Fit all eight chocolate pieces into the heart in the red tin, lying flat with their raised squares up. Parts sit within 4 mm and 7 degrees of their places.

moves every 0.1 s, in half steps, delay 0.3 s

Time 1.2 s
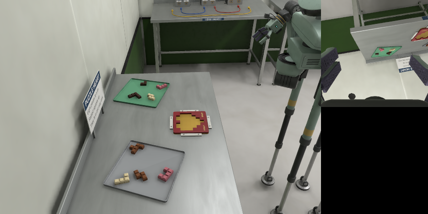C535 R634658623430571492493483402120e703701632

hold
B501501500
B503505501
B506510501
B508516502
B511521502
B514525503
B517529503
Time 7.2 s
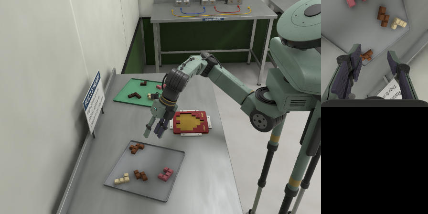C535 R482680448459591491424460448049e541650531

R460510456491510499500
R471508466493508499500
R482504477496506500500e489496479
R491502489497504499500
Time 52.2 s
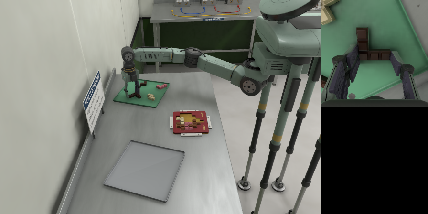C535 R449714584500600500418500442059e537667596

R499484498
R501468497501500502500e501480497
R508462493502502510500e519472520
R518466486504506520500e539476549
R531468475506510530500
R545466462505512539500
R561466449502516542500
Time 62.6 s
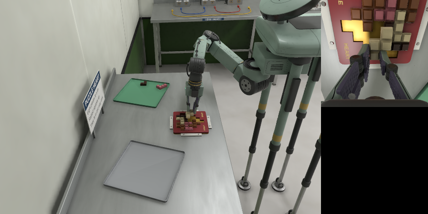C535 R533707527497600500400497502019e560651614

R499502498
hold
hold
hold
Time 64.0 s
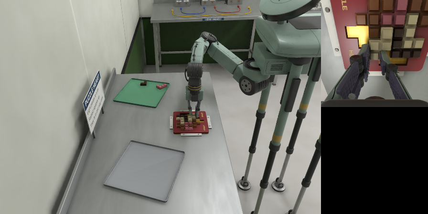C535 R533712526500600500400500504019e558653613

hold
hold
R500500500500500500505
hold
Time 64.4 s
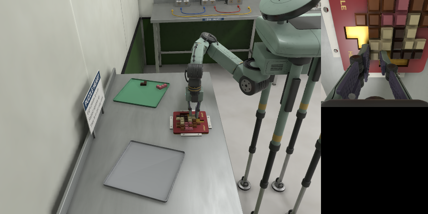C535 R533713526500600500400500504019e558653613

hold
hold
R500490500
R500480500
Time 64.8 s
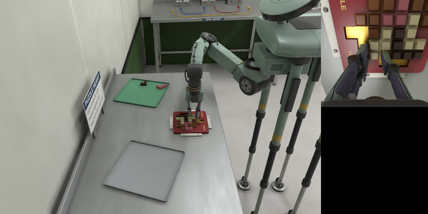C535 R533713526500600500400500504024e558653613

R490474508498500505500
R478476515498500512525
R461474531498500520500e536496524
R445470546497500529500e550500533
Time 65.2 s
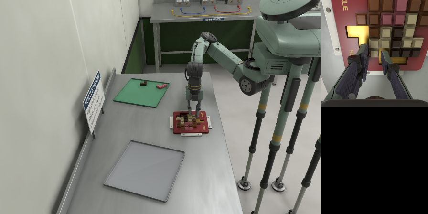C535 R533709527499600500400499504024e559652614

R431470565498502533500e560510540
R423474577503502533500e562514540
R416476590507502532500e560516536
R417478599509502527500e553516528
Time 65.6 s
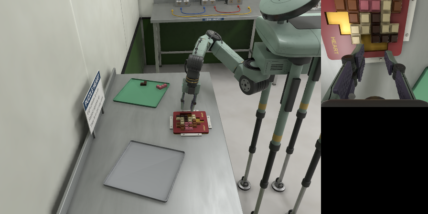C535 R522703536480598498402481504047e569653620

R417482609512502519500e545516525
R419486615513502510500e533512517
R421490614510502504500e522510511
R422494612510504503500e511508506
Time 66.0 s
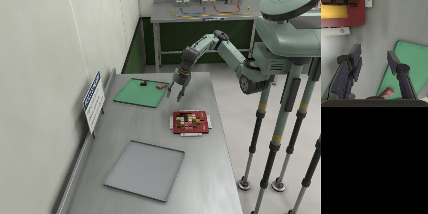C535 R505699556463593503407463504049e580656627

R419498613509504501500e498506501
R416500612508502499500
R419508604505502491500
R425514597501502482500
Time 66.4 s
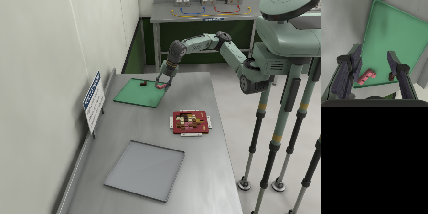C535 R488697580461592510408461503049e582658628

R432520588496500474500
R439524579491500467500e421500459
R447528567487500464500
R457528554486502467500
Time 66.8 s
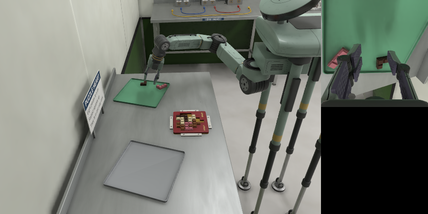C535 R473700601473596511404472503049e572661625

R471530534489500474500
R482524518493500483500
R490516508498500490500
hold
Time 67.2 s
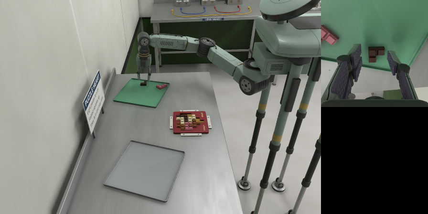C535 R464705613496600501400496505049e555663614

hold
hold
hold
hold
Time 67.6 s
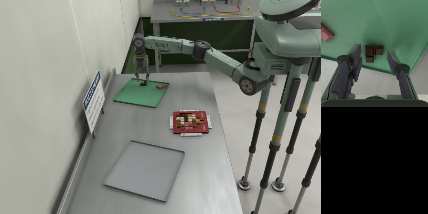C535 R463707614501600500400500505049e551664611

hold
R501508497
R501518497
R499524498
R500524500
R500518500
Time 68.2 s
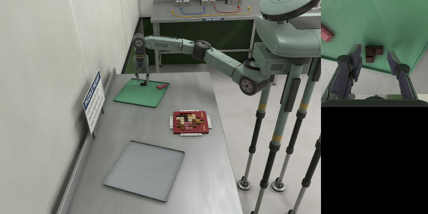C535 R463708614500600500400500505049e552664612

R500512500
hold
R500502500
R500500500500500500487
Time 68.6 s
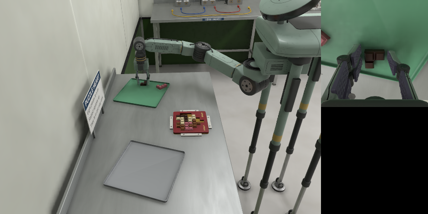C535 R463713614500600500400500505049e552667613

hold
R500500500
hold
hold
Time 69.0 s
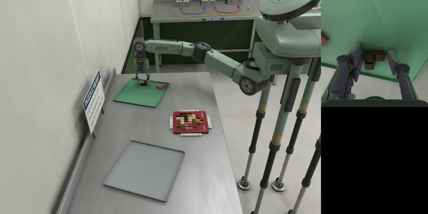C535 R463713614500600500400500505048e552667613

hold
hold
hold
R500484500
R499468498501500502500
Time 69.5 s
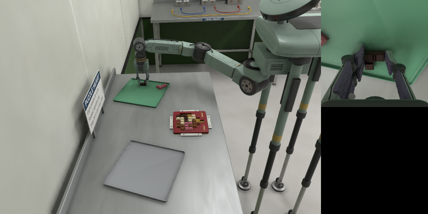C535 R463713614500600500400500505038e552667613

R499468487504496509500e519476510
R502482473506492515500e533484523
R504496457505490511500
R504504446502488504500
R503512449496488491500
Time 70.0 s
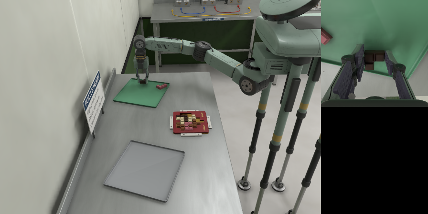C535 R463708612496600502400496503038e555663614

R504514462493490483500
R502514480495494487500
R501510493
R500506500
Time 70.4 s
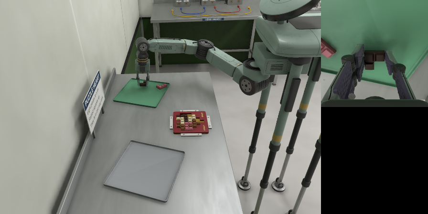C535 R464709602496600502400497495038e553665613

hold
hold
hold
hold
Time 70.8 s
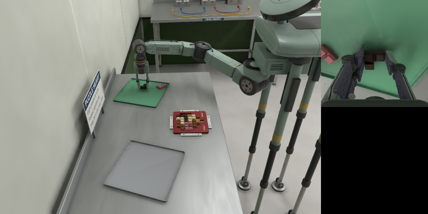C535 R464711601500600500400500493038e552666612

R500502500
R500508500
R500510500
R500510500
hold
R500502500
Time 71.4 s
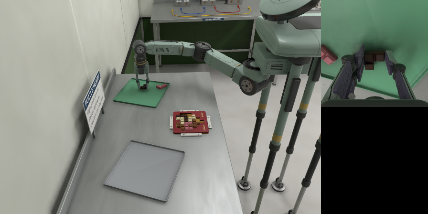C535 R464712601500600500400500493038e552666613

hold
hold
R500500500500500500507
hold
hold
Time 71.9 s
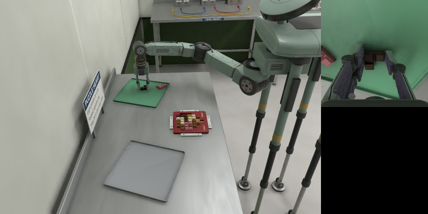C535 R464713601500600500400500493038e552667613

hold
hold
hold
R500488500
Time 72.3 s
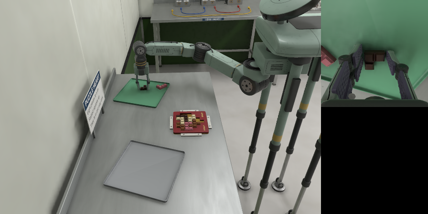C535 R464713601500600500400500493046e552667613

R501476502e503480497
R501468508504500509500
R504468520507500517484
R507472532
R507480538
R507492532497500493500
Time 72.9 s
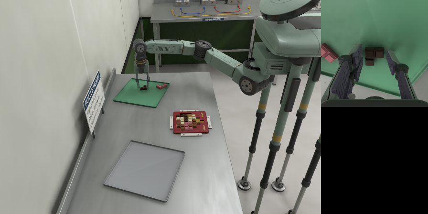C535 R464708602496600502400496493046e556663615

R505502524494500485500
R503506512495500487500
R502506506
hold
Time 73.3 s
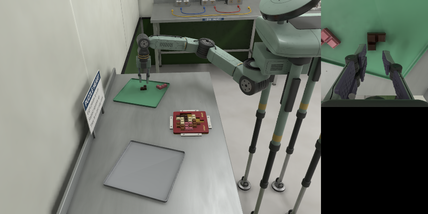C535 R466705609496600502400496493030e555662614

hold
hold
R498516501
R497530499
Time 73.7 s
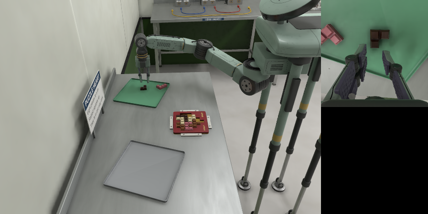C535 R466706610500600500400500493030e554663614

R498534501
R500526500
R502518499
R500512500
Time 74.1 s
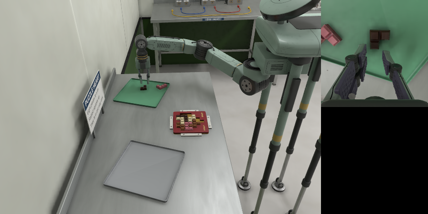C535 R466710610500600500400500493030e554665614

hold
hold
R500500500500500500487
hold
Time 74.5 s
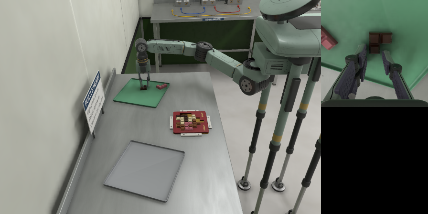C535 R466713610500600500400500493030e555667615

hold
hold
hold
hold
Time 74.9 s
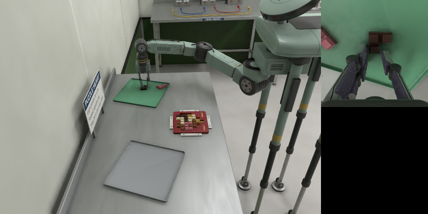C535 R466713610500600500400500493021e555667615

R500484500500500500497e501484497
R501468497501500502500
R505466491502502506500
R511478485505508511500
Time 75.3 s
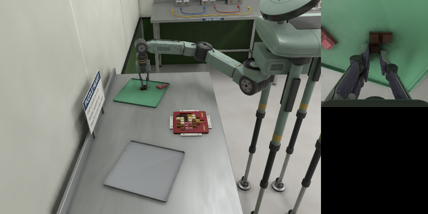C535 R466713610500600500400500493019e555666615

R522484474508516519500
R534482460509522527500
R544484443505528535500e582488547
R555488432502534536500
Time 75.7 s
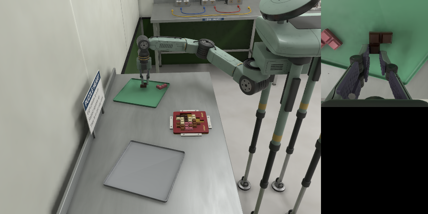C535 R468707607493600504400493499019e560663618

R563492420497540534500
R568494412491542530500
R574496405481544523500e543498515
R580496398476548514500e527492508
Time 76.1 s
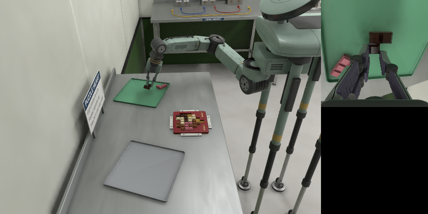C535 R479704593469595511408468522019e577661627

R577496393471550508500e506490500
R574498390467550503500e488490492
R571500389466550501500e478490489
R574500385465550499500e470486484
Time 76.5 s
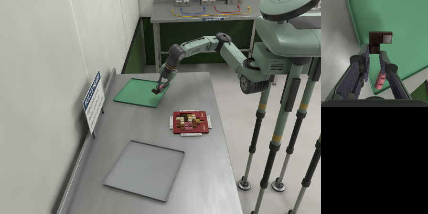C535 R495703572460591510426462556019e583660629

R578502384465548495500e461484479
R584502384467548488500e452476472
R590504388470546480500e444470463
R592506398476544473500
